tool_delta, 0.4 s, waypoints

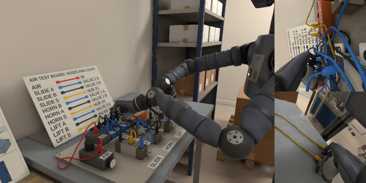R 231 415 980, 0 100 0, 99 0 -14, 0, tips 18 35 105, 19 55 107, 6 45 62, -10 43 56, -22 42 51. L -106 346 777, -71 63 -31, 43 3 -90, 0, tips 14 -36 106, 18 -57 110, 6 -45 63, -10 -43 56, -22 -42 51. Base. Camera 1251, 0 25 97, 100 0 0

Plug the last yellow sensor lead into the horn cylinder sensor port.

R499498501500500500500t503519490i505481485m500500500r500500500l501499500 L505502505498501501500t506479487i506523483m500500500r500500500l501501501 B500500500
